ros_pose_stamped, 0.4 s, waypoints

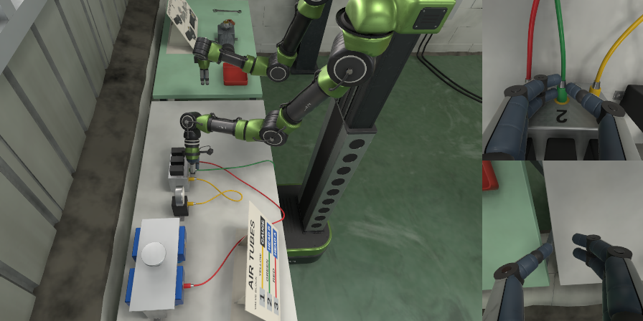R 504 -380 1023, 0 0 -100, 0 100 0, 28, tips 0 -23 146, 12 22 146, -12 22 147. L 554 102 921, 1 0 -100, 5 100 0, 7, tips 0 13 144, 12 -10 146, -12 -13 146. Base. Camera 447 934 2057, -7 -61 -79, -100 6 4
right_pose: {position: {x: 0.5039, y: -0.3801, z: 1.0231}, orientation: {x: -0.002, y: 1.000, z: 0.001, w: 0.001}}
right_gripper: {position: 0.0275}
right_thumb: {thumb_x: 0.0000, thumb_y: -0.0228, thumb_z: 0.1456}
right_index: {index_x: 0.0115, index_y: 0.0219, index_z: 0.1465}
right_middle: {middle_x: -0.0115, middle_y: 0.0218, middle_z: 0.1465}
left_pose: {position: {x: 0.5536, y: 0.1024, z: 0.9207}, orientation: {x: 0.026, y: 1.000, z: 0.001, w: 0.004}}
left_gripper: {position: 0.0069}
left_thumb: {thumb_x: 0.0000, thumb_y: 0.0125, thumb_z: 0.1435}
left_index: {index_x: 0.0115, index_y: -0.0102, index_z: 0.1459}
left_middle: {middle_x: -0.0115, middle_y: -0.0127, middle_z: 0.1459}
base: {forward: 0.0000, left: 0.0000, turn_left: 0.000}

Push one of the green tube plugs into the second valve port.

right_pose: {position: {x: 0.5037, y: -0.3802, z: 1.0231}, orientation: {x: -0.002, y: 1.000, z: 0.000, w: 0.001}}
right_gripper: {position: 0.0270}
right_thumb: {thumb_x: 0.0000, thumb_y: -0.0225, thumb_z: 0.1458}
right_index: {index_x: 0.0115, index_y: 0.0224, index_z: 0.1467}
right_middle: {middle_x: -0.0115, middle_y: 0.0221, middle_z: 0.1463}
left_pose: {position: {x: 0.5523, y: 0.1023, z: 0.9206}, orientation: {x: 0.026, y: 1.000, z: 0.001, w: 0.003}}
left_gripper: {position: 0.0000}
left_thumb: {thumb_x: 0.0000, thumb_y: -0.0105, thumb_z: 0.1314}
left_index: {index_x: 0.0115, index_y: 0.0087, index_z: 0.1362}
left_middle: {middle_x: -0.0115, middle_y: 0.0067, middle_z: 0.1370}
